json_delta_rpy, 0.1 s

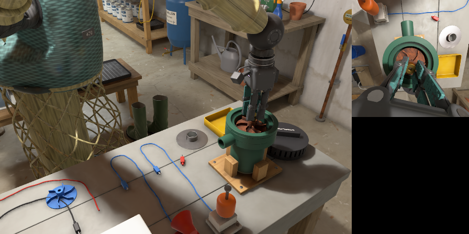R 830 -55 227, 1 0 -100, -61 80 -1, 21. Camera 954 -755 688, -39 72 -57, 89 46 -3

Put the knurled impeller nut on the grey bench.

{"arm": {"position": {"x": 0.0, "y": -0.2, "z": 0.0}, "rotation": {"roll": 0.0, "pitch": -0.1, "yaw": 11.9}, "grip": 0.00}}
